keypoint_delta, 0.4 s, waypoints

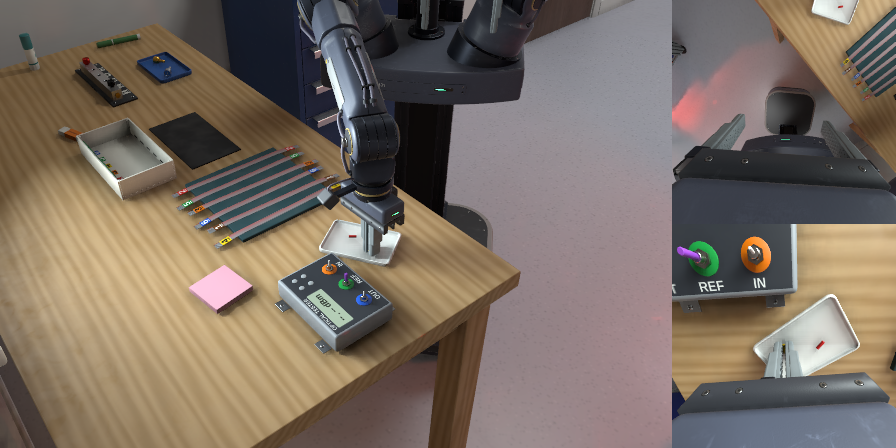R 42 780 887, 0 100 0, -63 0 78, 4. L 207 486 1150, 0 100 0, -98 0 20, 110. Camera 1597, -2 63 77, 100 3 0

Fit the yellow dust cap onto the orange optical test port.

R500492500494500501507500499 L500500500
